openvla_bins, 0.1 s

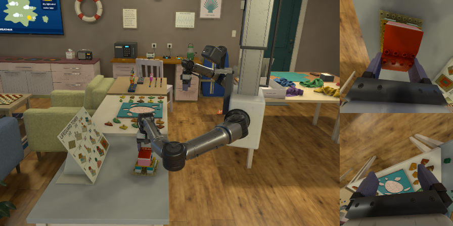R 125 -192 2023, -3 93 36, -25 34 -91, 94. L -128 195 1485, -2 93 36, -99 -6 9, 63. Base. Camera 832, 2 -93 -36

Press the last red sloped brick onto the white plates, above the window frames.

128 128 128 128 128 128 255 128 128 128 128 128 128 143 128 128 128
